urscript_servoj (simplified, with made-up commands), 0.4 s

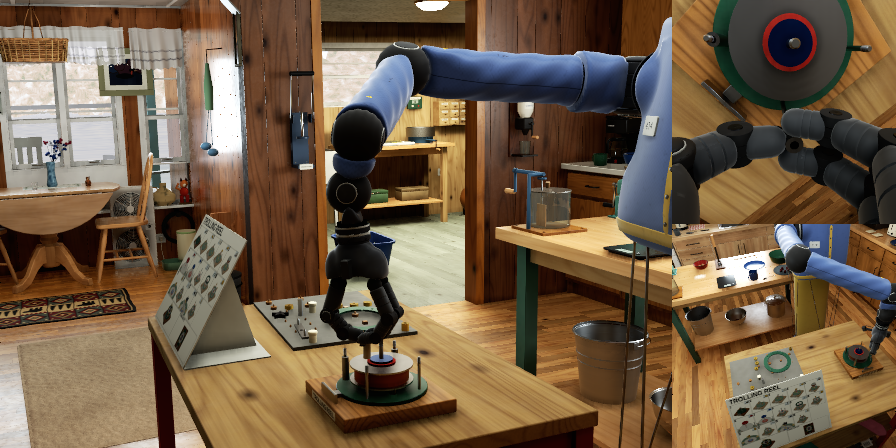R joints 97 2 -110 77 -71 15 17, 801 162 978, -7 5 -100, -84 53 8, 0, tips 0 -10 158, 15 7 159, -15 7 160. Torso joints 797. Base. Camera 1012 1395 1396, -13 -98 -17, -99 14 -3
servoj([1.6881, 0.0429, -1.9142, 1.3402, -1.2387, 0.2634, 0.3016])
rq_move(255)
set_thumb([0.000, -0.010, 0.158])
set_index([0.015, 0.007, 0.159])
set_middle([-0.015, 0.007, 0.160])
set_torso([0.797])
set_base([0.000, 0.000, 0.0000])

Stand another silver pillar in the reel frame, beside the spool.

servoj([1.6792, 0.0388, -1.9143, 1.3362, -1.2306, 0.2531, 0.3044])
set_thumb([0.000, -0.009, 0.157])
set_index([0.015, 0.006, 0.159])
set_middle([-0.015, 0.006, 0.159])
set_base([0.000, 0.000, 0.0009])
